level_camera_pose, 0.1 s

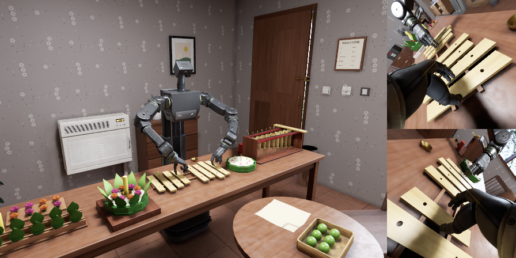R -91 658 1442, 0 100 0, 87 0 50, 44, tips 13 11 105, 20 67 105, 5 67 106, -8 34 55, -18 33 50. L 152 658 1581, 0 100 0, 87 0 49, 41, tips 13 -13 104, 20 -67 106, 5 -66 105, -8 -34 56, -17 -33 50. Base. Camera 1488, 0 25 97, 100 1 0
R477664610500600500587500550044t500500500i500500500m500500500r500500500l500500500 L538665645500600500587500549041t500500500i500500500m500500500r500500500l500500500 B500500500

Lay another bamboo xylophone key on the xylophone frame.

R477667611500600500587500550044l500500499 L538668645500600500587500550041
